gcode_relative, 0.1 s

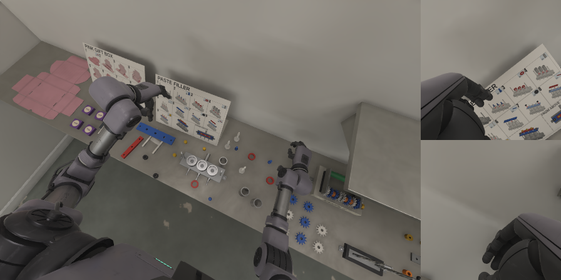R 628 -237 140, 54 17 -82, 84 -11 53, 12, tips 16 34 123, 22 61 124, 5 61 124, -11 40 65, -27 38 58. L 443 359 384, 0 0 -100, -100 0 0, 96, tips 15 12 123, 26 -105 124, 5 -106 125, -16 -106 122, -40 -102 103. Base. Head 25 69. Camera 211 24 934, 33 16 -93, 43 -90 0

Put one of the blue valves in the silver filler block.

T1 G91 G1 X-1.9 Y2.7 Z-3.0 A-0.8 B1.1 C1.4 S21.0
